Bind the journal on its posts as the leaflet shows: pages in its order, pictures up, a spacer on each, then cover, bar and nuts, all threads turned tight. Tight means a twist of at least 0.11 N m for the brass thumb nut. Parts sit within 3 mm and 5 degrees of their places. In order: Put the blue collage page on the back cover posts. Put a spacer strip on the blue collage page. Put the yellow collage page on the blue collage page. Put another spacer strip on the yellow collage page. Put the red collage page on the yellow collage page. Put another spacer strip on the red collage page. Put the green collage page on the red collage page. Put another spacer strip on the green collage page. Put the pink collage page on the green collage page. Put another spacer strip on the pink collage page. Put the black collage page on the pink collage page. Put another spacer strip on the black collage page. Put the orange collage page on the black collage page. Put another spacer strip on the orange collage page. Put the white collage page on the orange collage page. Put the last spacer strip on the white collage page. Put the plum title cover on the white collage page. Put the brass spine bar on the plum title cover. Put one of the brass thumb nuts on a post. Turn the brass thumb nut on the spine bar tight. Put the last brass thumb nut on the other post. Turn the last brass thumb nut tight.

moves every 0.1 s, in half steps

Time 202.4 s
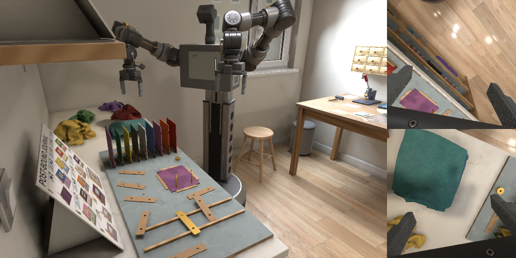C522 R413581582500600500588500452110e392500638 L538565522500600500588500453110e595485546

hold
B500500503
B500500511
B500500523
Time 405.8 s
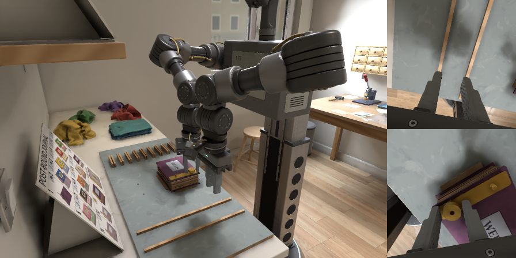C522 R495623451500600500403500475031e471518496 L511609403500600500453500588029e552516366

R499500502500384500500e500500500
R500498500500382500500e500498500
R500500500501382498500e497508501
R500500500500380500500
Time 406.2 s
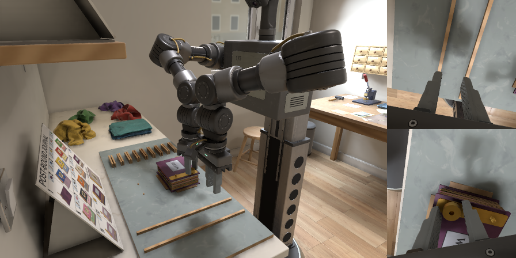C522 R495623451500600500453500412031e471518496 L511609403500600500453500588029e552516366

R499500502500382500500e500500500
R500500500500382500500
R500500500500382500500
R500500500500386500500
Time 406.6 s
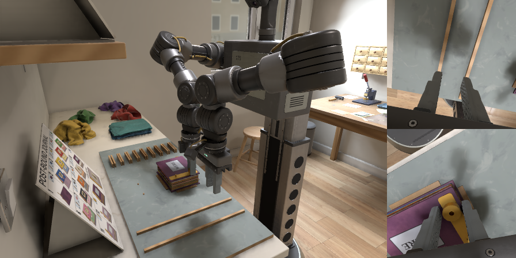C522 R494623451500600500523500403031e472516495 L511609403500600500453500588029e552516366

R500498500500418500500
R500498500500464500500
hold
R499500502
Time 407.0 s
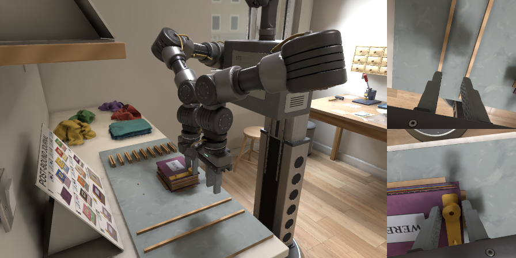C522 R495623451500600500557500418031e474513494 L511609403500600500453500588029e552516366

hold
R500500500500502500468
hold
R500500500500500500500
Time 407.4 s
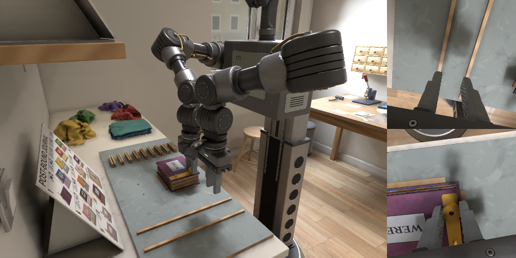C522 R495623451500600500556500417023e474513494 L511609403500600500453500588029e552516366

hold
R499500502500516500500
R500500500500560500500
R500500500500598500500
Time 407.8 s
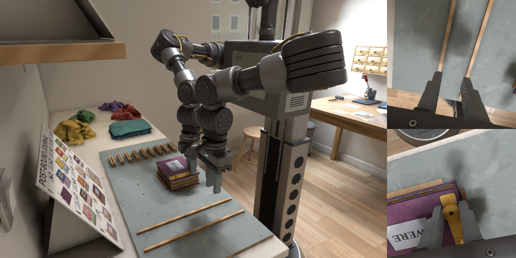C522 R494623451500600500533500406023e473514495 L511609403500600500453500588029e552516366

R500500500500616500500
R502500501500618500500
R502500501500618500500
R502500501500620500500
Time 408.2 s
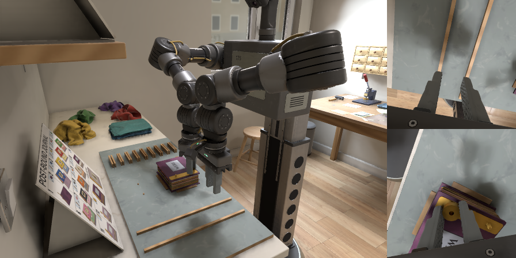C522 R494623451500600500452500412023e470521497 L511609403500600500453500588029e552515366

R502500501500618500500
R502500501500618500500
R500500500500618500500
R500500500500618500500
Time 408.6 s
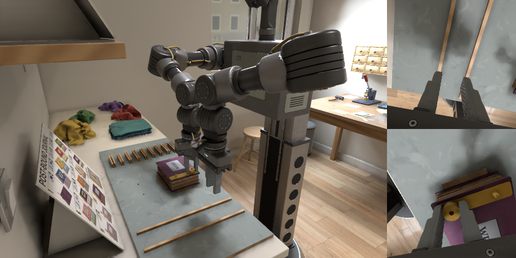C522 R494623451500600500403500476023e467527498 L511609403500600500453500588029e552515366

R500500500500618500500e496508503
R502500501500618500500
R502500501499618502500e500498500
R502500501499618502500e500502500
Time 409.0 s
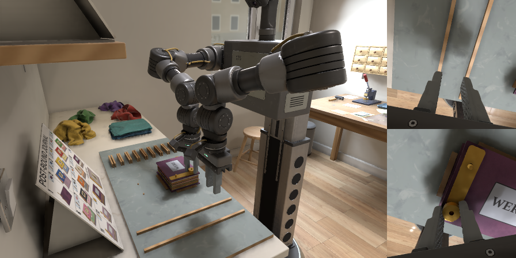C522 R494623451500600500412500547023e466529499 L511609403500600500453500588029e552516366

R500500500500618500500e501490498
R500500500500618500500
R500500500500618500500e500500500
R502500501500620500500e497502501
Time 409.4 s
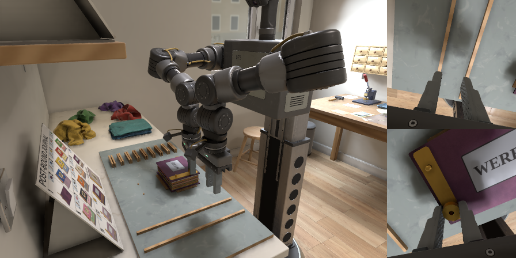C522 R495623451500600500485500599022e466529499 L511609403500600500453500588029e552515366

R500500500500620500500e500498500
R500500500500620500500e497502501
R499500502500618500500e502498501
R499500502500618500500e500498500 Le501500498
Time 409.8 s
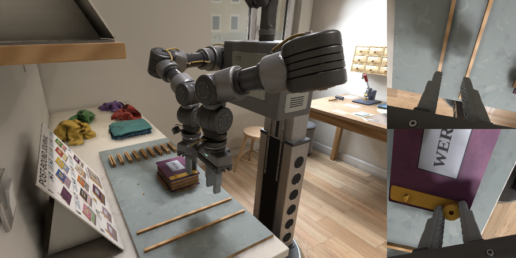C522 R495623451500600500563500577022e466529499 L511609403500600500453500588029e553515366

R499500502500620500500e501496498 Le501502498
R499500502500620500500e500500500 Le501500498
R499500502500618500500e500506500 Le500500500
R501500503500620500500e497502501
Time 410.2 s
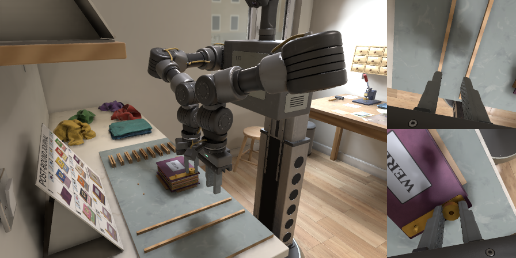C522 R494623451500600500600500505022e466529499 L511609403500600500453500588029e553516366

R501500503500620500500
R502500501500602500500e497512501
R500500500500558500500
R500500500500520500500
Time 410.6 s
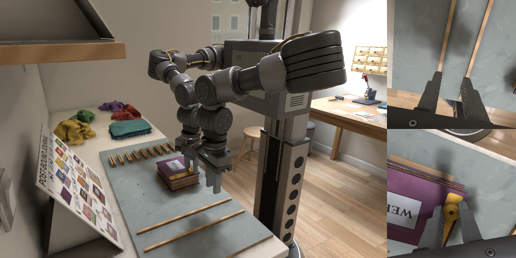C522 R494623451500600500586500449022e466531499 L511609403500600500453500588029e552516366

hold
hold
R500500500500500500510
hold
hold
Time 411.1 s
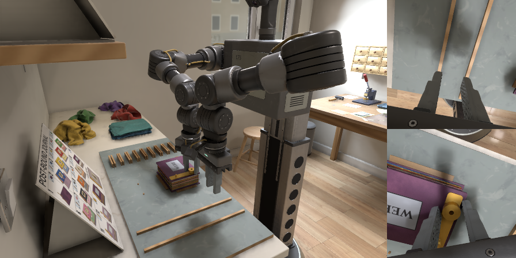C522 R494623451500600500586500449032e466531499 L511609403500600500453500588029e552516366

hold
R502500501500482500500
R502500501500440500500
R500500500500402500500
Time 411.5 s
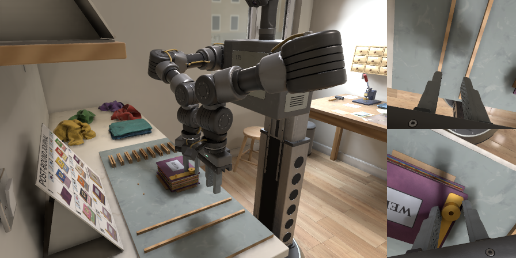C522 R495623451500600500593500464032e466530499 L511609403500600500453500588029e552516366

R499500502500384500500e507470495
R499500502500382500500
R499498502500380500500
R500498500500382500500e511466492
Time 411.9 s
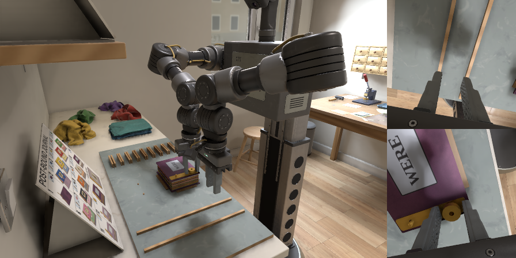C522 R494623451500600500589500545032e468525498 L511609403500600500453500588029e553516366

R500500500500382500500
R500500500500382500500
R500500500500380500500
R500498500500380500500e506486497
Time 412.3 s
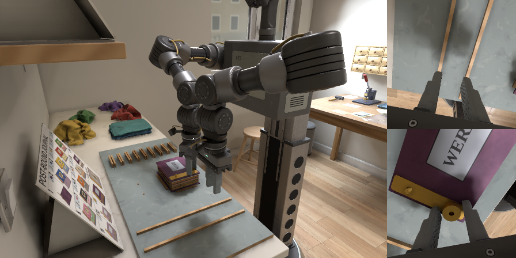C522 R495623451500600500538500593032e471519496 L511609403500600500453500588029e552516366

R500498500500380500500e504498497
R502500501500382500500
R500500500500382500500e496504503
R500500500500380500500
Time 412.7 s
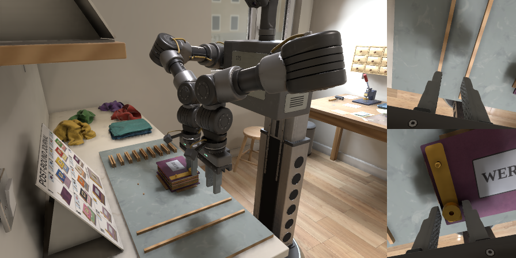C522 R495623451500600500447500585032e471518496 L511609403500600500453500588029e552516366

R499500502501382498500e496504503
R500500500500380500500e500498500
R500500500500380500500e496504503
R500500500500382500500e496502503
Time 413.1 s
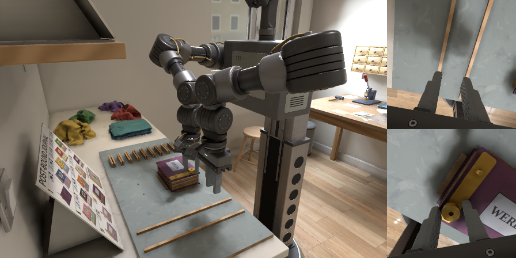C522 R494623451500600500402500517032e471518496 L511609403500600500453500588029e553516366

R502500501500382500500e500500500
R500500500500382500500e500498500
R502500501500382500500e500498500
R500500500501382498500e496502503
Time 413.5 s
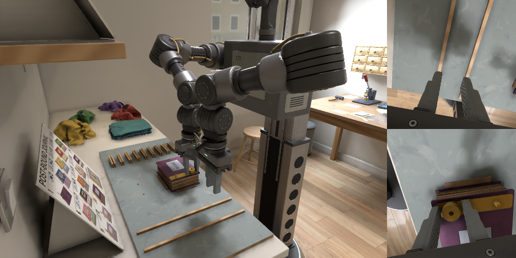C522 R495623451500600500421500439032e471518496 L511609403500600500453500588029e553516366

R499500502500382500500
R499500502500382500500e500500500
R500498500500380500500
R500498500500380500500
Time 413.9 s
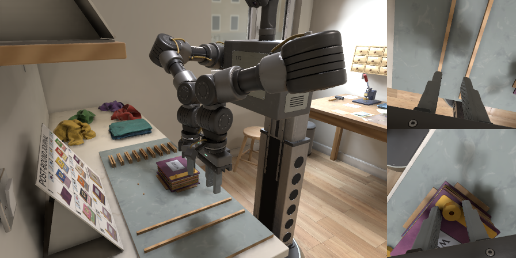C522 R494623451500600500493500400032e471517496 L511609403500600500453500588029e552516366

R500500500500382500500
R500500500500398500500
R500500500500440500500
hold
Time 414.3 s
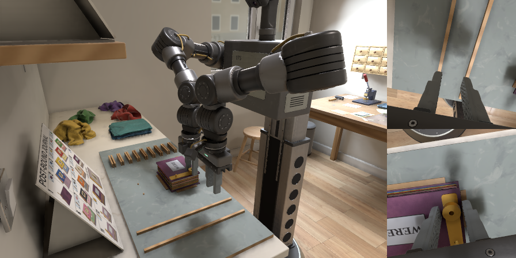C522 R495623451500600500556500417032e474513494 L511609403500600500453500588029e552516366

hold
R500498500500502500468
R500498500
hold
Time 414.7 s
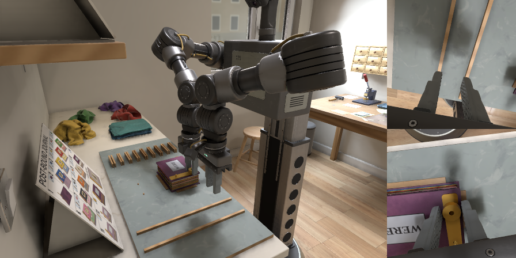C522 R495623451500600500557500418030e474513494 L511609403500600500453500588029e552516366

hold
R499500502500502500500
R500500500500538500500
R500500500500582500500
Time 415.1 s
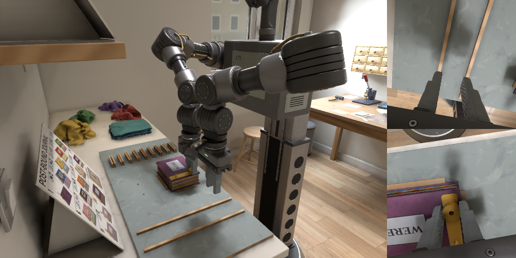C522 R495623451500600500549500413023e474513494 L511609403500600500453500588029e552516366

R500500500500610500500
R500500500500616500500
R500500500500620500500
R500500500500620500500
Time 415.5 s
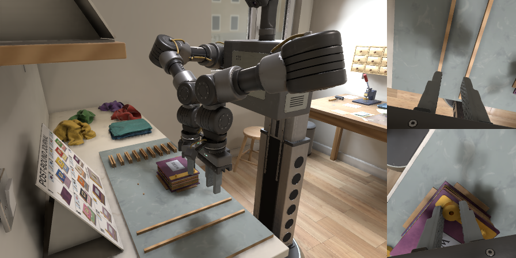C522 R494623451500600500472500404023e470519496 L511609403500600500453500588029e552516366

R502500501500618500500
R502500501500618500500
R500500500498618499500
R500500500498618499500
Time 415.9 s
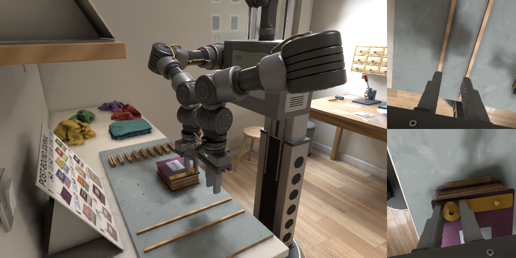C522 R494623451500600500410500457023e468526498 L511609403500600500453500588029e552516366

R502500501500618500500
R502500501500620500500e496510503
R500500500500618500500e497500501
R500500500500618500500e501490498
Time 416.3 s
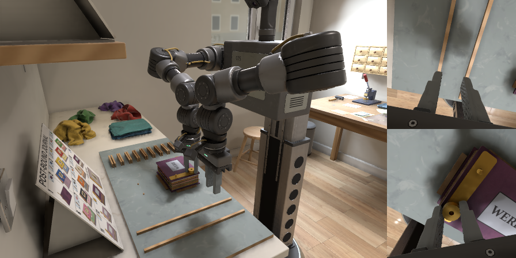C522 R494623451500600500407500538023e466529499 L511609403500600500453500588029e553516366

R500500500500618500500
R500500500500620500500e500500500
R500500500500618500500e497502501
R500500500500620500500e500498500
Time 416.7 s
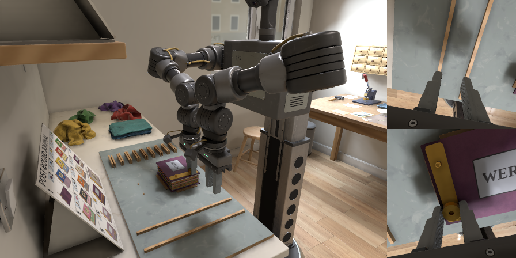C522 R494623451500600500466500594023e466529499 L511609403500600500453500588029e552516366

R500500500500620500500e497502501
R500500500500618500500e501496498 Le500502500
R500498500500618500500e500500500
R500498500500618500500e502498501
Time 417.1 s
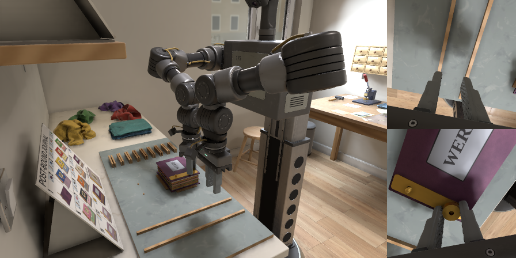C522 R494623451500600500537500593023e466529499 L511609403500600500453500588029e553516366

R500498500500620500500e497500501
R501498503500618500500e500492500
R502498501500618500500e500500500
R502498501500618500500e500502500
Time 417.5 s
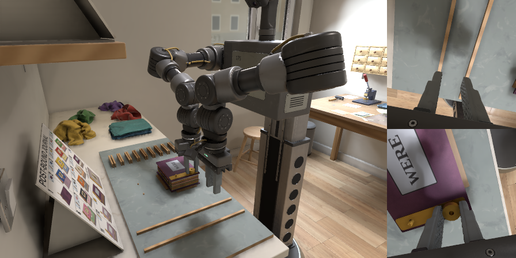C522 R494623451500600500597500525023e466529499 L511609403500600500453500588029e553516366

R500498500500620500500e500502500
R500498500500616500500
R500500500500580500500
R501498503500538500500
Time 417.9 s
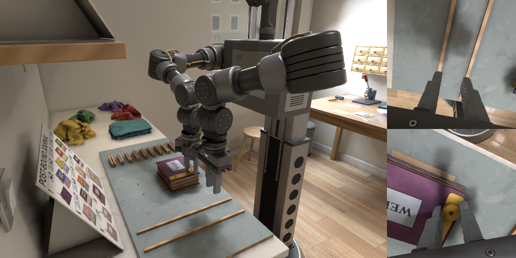C522 R494623451500600500588500452023e466531499 L511609403500600500453500588029e552516366

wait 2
R500498500
hold
R500498500500498500510
R500498500500498500508
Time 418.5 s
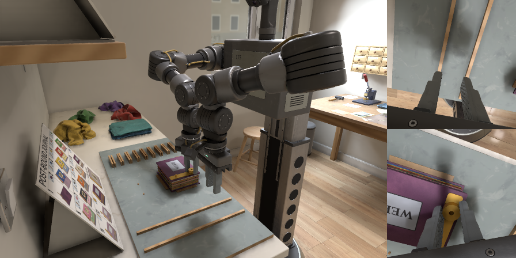C522 R494623451500600500586500449023e466532499 L511609403500600500453500588029e552516366

R500498500500500500500
hold
R501500503500482500500
R501500503500440500500e501480498
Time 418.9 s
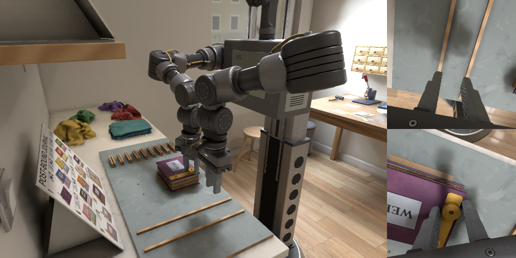C522 R495623451500600500588500452031e466531499 L511609403500600500453500588029e552516366

R500500500500402500500
R500500500500386500500
R500498500500382500500e511464492
R500500500500380500500
